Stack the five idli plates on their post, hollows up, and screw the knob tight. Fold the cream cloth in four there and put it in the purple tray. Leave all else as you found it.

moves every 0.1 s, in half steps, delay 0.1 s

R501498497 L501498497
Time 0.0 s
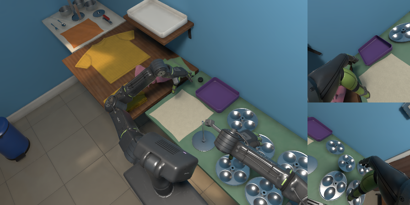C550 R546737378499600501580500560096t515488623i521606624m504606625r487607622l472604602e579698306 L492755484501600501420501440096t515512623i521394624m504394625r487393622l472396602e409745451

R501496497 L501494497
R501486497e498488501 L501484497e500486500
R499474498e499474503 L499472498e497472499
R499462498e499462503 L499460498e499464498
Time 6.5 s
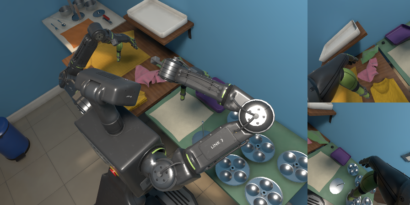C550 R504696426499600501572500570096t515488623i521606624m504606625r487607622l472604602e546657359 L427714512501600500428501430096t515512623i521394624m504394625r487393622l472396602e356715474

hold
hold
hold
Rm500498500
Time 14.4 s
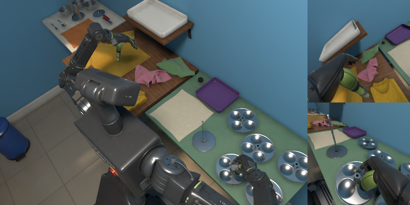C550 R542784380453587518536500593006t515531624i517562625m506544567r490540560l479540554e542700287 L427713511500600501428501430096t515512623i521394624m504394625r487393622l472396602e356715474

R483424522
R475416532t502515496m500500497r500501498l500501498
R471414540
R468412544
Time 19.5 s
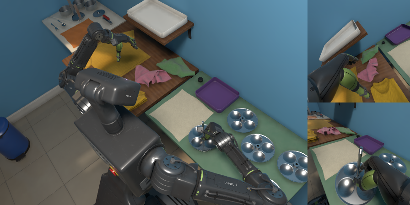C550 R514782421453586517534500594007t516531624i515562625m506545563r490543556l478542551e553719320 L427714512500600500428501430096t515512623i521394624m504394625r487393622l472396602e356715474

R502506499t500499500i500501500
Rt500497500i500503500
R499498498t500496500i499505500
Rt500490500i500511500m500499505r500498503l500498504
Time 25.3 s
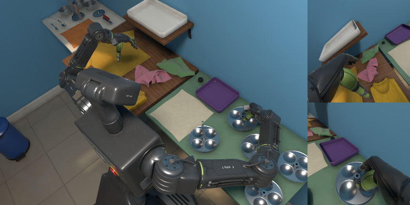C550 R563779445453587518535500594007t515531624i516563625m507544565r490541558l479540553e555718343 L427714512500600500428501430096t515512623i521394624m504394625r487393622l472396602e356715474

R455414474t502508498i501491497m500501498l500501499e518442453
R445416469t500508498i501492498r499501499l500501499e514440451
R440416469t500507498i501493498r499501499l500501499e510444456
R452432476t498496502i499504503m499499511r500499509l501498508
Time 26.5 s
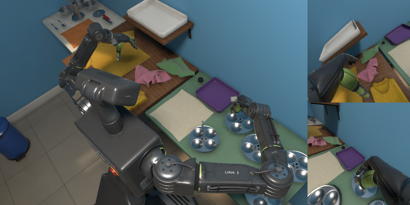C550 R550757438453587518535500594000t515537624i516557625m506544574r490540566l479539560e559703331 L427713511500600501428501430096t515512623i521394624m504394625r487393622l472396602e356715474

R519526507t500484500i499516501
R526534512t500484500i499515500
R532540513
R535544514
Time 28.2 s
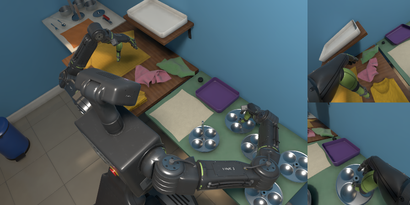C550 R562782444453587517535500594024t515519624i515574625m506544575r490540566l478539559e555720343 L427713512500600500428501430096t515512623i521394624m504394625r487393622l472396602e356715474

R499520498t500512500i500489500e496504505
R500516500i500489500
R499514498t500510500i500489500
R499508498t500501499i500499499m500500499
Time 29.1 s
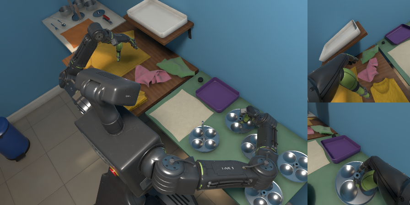C550 R562787444453587517535500594007t516531624i516562625m506544571r490540563l479539556e554721344 L427713512500600500428501430096t515512623i521394624m504394625r487393622l472396602e356715474

Rm500500497l500500498
Rt501515496i501486495m500500497r500500497l500500498
Rm500500497l500500498
Rm500500497r500501497l500501498
Rm500500497l500501498
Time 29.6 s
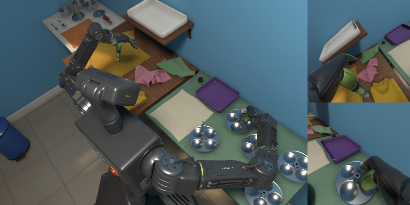C550 R562787444453587517535500594006t516531624i515562625m506544567r491540559l479540553e554721344 L427713512500600501428501430096t515512623i521394624m504394625r487393622l472396602e356715474

R501496497
R500482496m500501498r499501499l500501499
R497460495
R485436491
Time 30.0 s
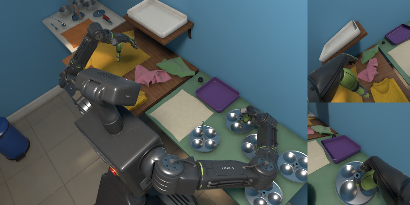C550 R562785444453587517535500594007t515531624i515562625m506545564r490541557l478541551e555719343 L427714512500600500428501430096t515512623i521394624m504394625r487393622l472396602e356715474

R472422485t501515495m500500499r500501499
R457414477
R448412474500500500500e514436458
R447410472
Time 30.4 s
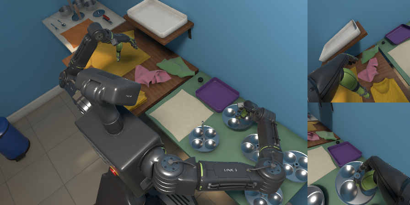C550 R555768440453587518535500594007t515531624i515562625m506545563r490542556l478541551e558707334 L427713512500600500428501430096t515512623i521394624m504394625r487393622l472396602e356716474

R447410472
R443412470
R440418469
R430432464
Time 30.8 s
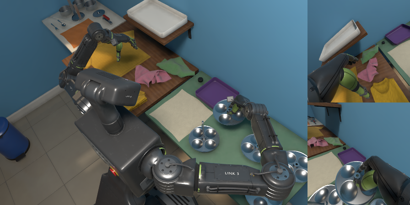C550 R543749435454587518535499593007t515531624i515562625m506545563r490542556l478541551e559697326 L427713512500600500428501430096t515512623i521394624m504394625r487393622l472396602e356715474

R420450458
R411472457e495480473
R410488455
R424496462
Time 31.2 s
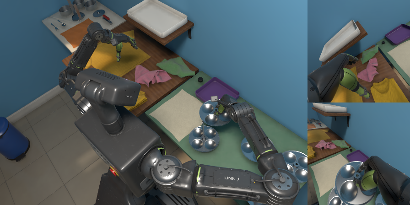C550 R525740426454587518535499594007t515531624i515562625m506545563r490542556l478541551e558693319 L427713511500600500428501430096t515512623i521394624m504394625r487393622l472396602e356715474

R444500471
R470500483
hold
hold
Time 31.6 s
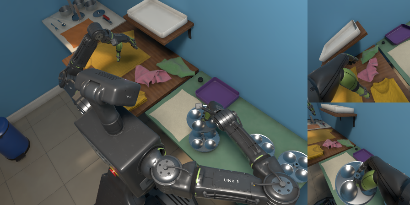C550 R515740421453587518535500594007t515531624i515562625m506545563r490542556l478541551e557694318 L427713512500600500428501430096t515512623i521394624m504394625r487393622l472396602e356715474

hold
R498498497500500500500
R495500496
R495504496
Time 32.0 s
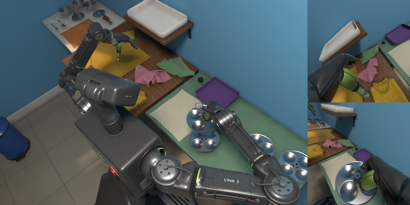C550 R515740421453586518535500594007t515531624i515562625m506545563r490542556l478541551e557694318 L427713512500600501428501430096t515512623i521394624m504394625r487393622l472396602e356715474

R498508497
R501510497
R501510497
R501508497
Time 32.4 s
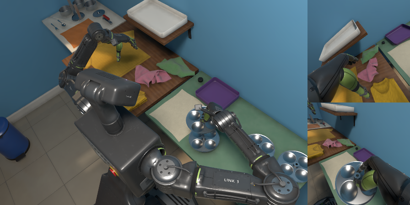C550 R514743421453586518535500594007t515531624i515562625m506545563r490542556l478541551e557695318 L427714512500600500428501430096t515512623i521394624m504394625r487393622l472396602e356715474

R501508497
R501508497
R499508498
R499506498
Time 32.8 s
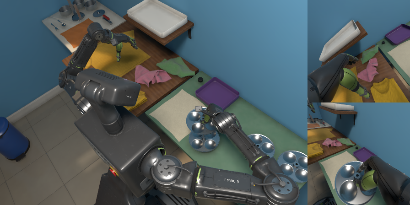C550 R514745421453586518535500594007t515531624i515562625m506545563r490542556l478541551e557696318 L427713512500600500428501430096t515512623i521394624m504394625r487393622l472396602e356715474

R501502497
hold
hold
R501522497
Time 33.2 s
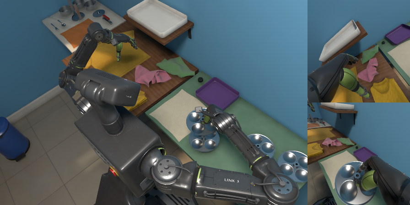C550 R514746421453586518535500594007t515531624i515562625m506545563r490542556l478541551e557696318 L427713512500600501428501430096t515512623i521394624m504394625r487393622l472396602e356715474

R501546497
R500578496e500534507
R499608498e500544514
R501590502t502514496r500501499
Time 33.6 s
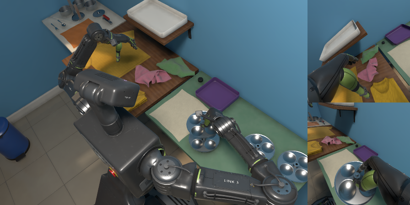C550 R514757421453587517535500594007t516531623i515561625m506545563r490542556l478541551e557702320 L427713511501600501428501430096t515512623i521394624m504394625r487393622l472396602e356715474

R501580497502502499500
R500564496
R499546498t502511497i502490497
R499524498500500500500t500504499i500496499
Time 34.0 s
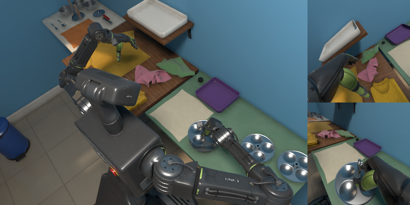C550 R514774421453587518535500594007t516531624i515561625m506545563r490543556l478541551e556711321 L427713512500600501428501430096t515512623i521394624m504394625r487393622l472396602e356715474

R502508499t499499500i500501500
Rt499497500i500503500
Rt500495500i500505500
Rt499490500i500510500m500499505r500498504l500499502
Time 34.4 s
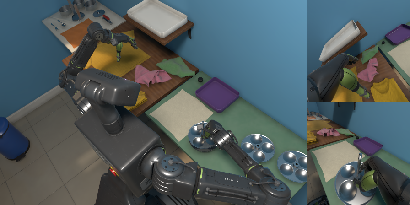C550 R514776421453587518535500594011t516528624i516564625m506545563r490543556l478541551e556712322 L427713512500600500428501430096t515512623i521394624m504394625r487393622l472396602e356715474

Rm500499506l500498505
Rt499495500m500500506r500498507l500499504
R502496496m500500506
R509478492i500501501m500500506r500500504l501500502
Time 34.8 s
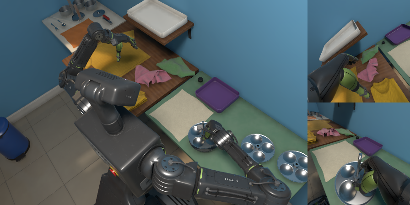C550 R514776421453587518535500594023t515520624i515573625m506544569r490541561l478540555e556711321 L427713512500600500428501430096t515512623i521394624m504394625r487393622l472396602e356715474

R521458489r500500502
R537448484r500500502l500500502
R551450480r500500502l500500502e501442471
R569470478
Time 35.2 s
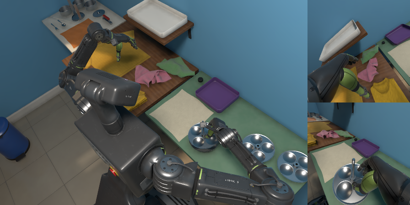C550 R521768419453587518536500593024t515520624i515574626m506544574r490540565l478540557e556702316 L427713512500600500428501430096t515512623i521394624m504394625r487393622l472396602e356715474

R585494477
R593510475l500499501
R594516474
R593518472
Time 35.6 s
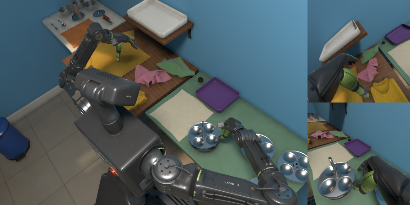C550 R540767414454587518536500593024t515520624i515574626m506544574r490541566l478539559e555699310 L427713512500600501428501430096t515512623i521394624m504394625r487393622l472396602e356715474

R593516472l501500500
R594516474
R593518475
R587526476
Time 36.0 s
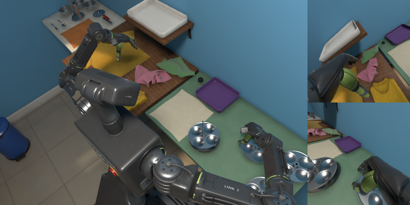C550 R561771408453587518536500593024t515520624i515574626m506544574r490541566l479539559e554704309 L427713511500600501428501430096t515512623i521394624m504394625r487393622l472396602e356715474

R575534481502498499500
R548540486
R522540493
R507526496
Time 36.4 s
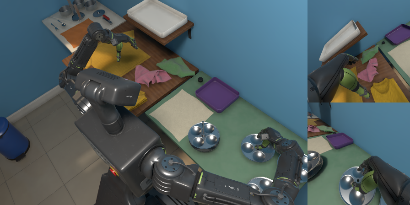C550 R575779405453586518535500594024t515520624i515574626m506544574r490541566l479539559e554710313 L427713511500600501428501430096t515512623i521394624m504394625r487393622l472396602e356715474

hold
hold
hold
R500500500
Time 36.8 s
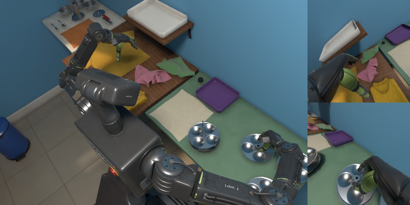C550 R575782405453587518535500594024t515520624i515574626m506544574r490541566l479539559e554710314 L427713511500600501428501430096t515512623i521394624m504394625r487393622l472396602e356715474

R503504501
R502508499
R502508499
R500508500
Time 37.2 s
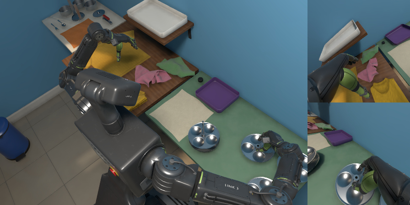C550 R576783405453587518535500594024t515520624i515574626m506544574r490541566l479539559e554712315 L427713511500600501428501430096t515512623i521394624m504394625r487393622l472396602e356715474

R499508498
R499510498
R499510498e503500508
R499510498
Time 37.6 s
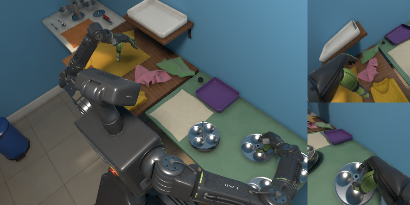C550 R575786405453587518535500594024t515520624i515574626m506544574r490541566l479539559e554712316 L427713511500600501428501430096t515512623i521394624m504394625r487393622l472396602e356715474

R499508498
R499510498
R499498498
Rt499501501
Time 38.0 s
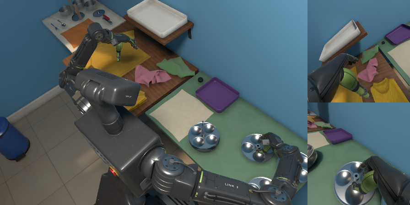C550 R576787405453587518535500594024t515519624i516573626m506544574r490541566l479539559e555713316 L427713511500600501428501430096t515512623i521394624m504394625r487393622l472396602e356715474

hold
hold
hold
Ri499500499
Rt500508499i500493499
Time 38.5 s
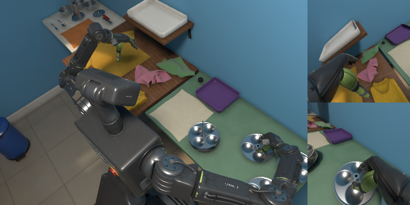C550 R576787405453587518535500594024t515520625i515574626m506544574r490541566l479539559e555713316 L427713511500600501428501430096t515512623i521394624m504394625r487393622l472396602e356715474

R499496498t500514500i500488500
hold
R499496498t499507500i500492500
R499496498t501506498i501494498m500500499r500500499
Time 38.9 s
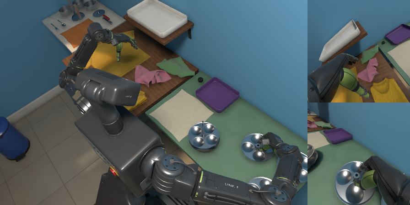C550 R576786405453587518535500594008t515531625i515564626m506544574r490541566l479539559e555712316 L427713511500600501428501430096t515512623i521394624m504394625r487393622l472396602e356715474

Rt501512496i502488496m500500497r500500497l500500498
Rt502517494i503484494
Rt501511496i501490496m500500497r500500497l501500497
Rt501506498i501495498m500500497r500500497
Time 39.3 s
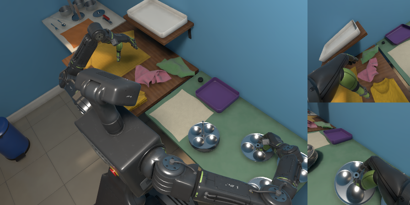C550 R576786405453587518535500594006t515532624i516563625m506544571r490541563l479539557e554712316 L427713511500600501428501430096t515512623i521394624m504394625r487393622l472396602e356715474

Rm500500497l501501498
Rm500500497r500500497l500500498
Ri500494499m500500497l500500498
Rm500500497r500500497l500500498
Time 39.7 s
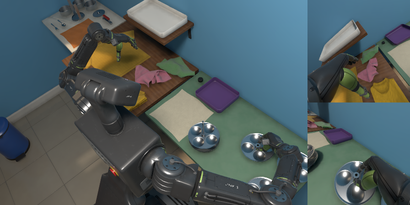C550 R576786405453587518535500594007t515532624i516564625m506544567r490540560l479539554e554712316 L427713511500600501428501430096t515512623i521394624m504394625r487393622l472396602e356715474

hold
R497496499i501492498m500500497r499501498l500501499
hold
hold
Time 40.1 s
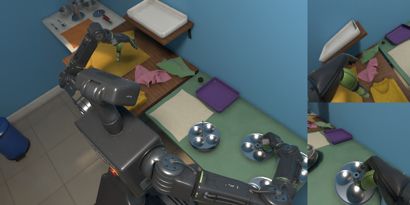C550 R575786405453587518535500594007t515532624i515563625m507544564r490541558l479540553e554712316 L427713511500600501428501430096t515512623i521394624m504394625r487393622l472396602e356715474

Rt501507498m500501500r500501499l500501499
hold
Rt501504499i501496499
Rt500499500i500499500m500499500r500499501l500499501
